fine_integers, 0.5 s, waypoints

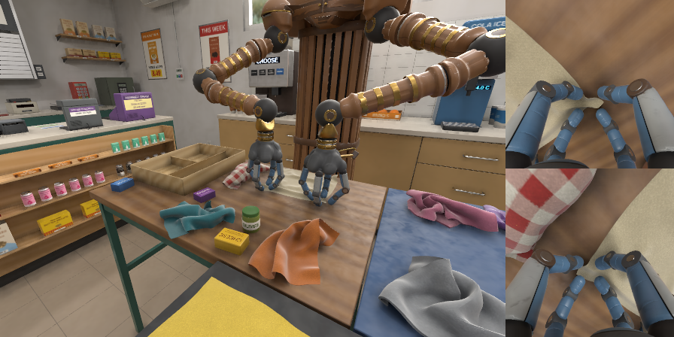R 565 -17 16, 0 -1 -100, -2 100 -1, 34, tips 0 -28 177, 26 0 176, -1 25 176, -25 0 176. L 557 202 15, 0 0 -100, -5 100 0, 41, tips 0 32 176, 29 0 176, 0 -29 176, -30 0 176. Base. Camera 1256 401 391, -77 -53 -36, -56 83 -2
56496,-1687,1582,-351,31368,-88,3417,0,-2828,17663,2602,-1,17574,-56,2549,17594,-2520,-17,17626,55712,20221,1548,856,-31403,-70,4149,0,3171,17628,2940,9,17577,-3,-2938,17565,-2976,0,17606,0,0,0

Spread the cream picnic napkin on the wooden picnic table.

56388,-1621,1388,-337,31389,-37,2718,0,-2447,17621,2297,-24,17551,17,2219,17516,-2220,-17,17526,55578,19987,1374,860,-31383,-1,3458,0,2793,17626,2653,8,17586,-10,-2550,17561,-2507,0,17557,-6,19,2
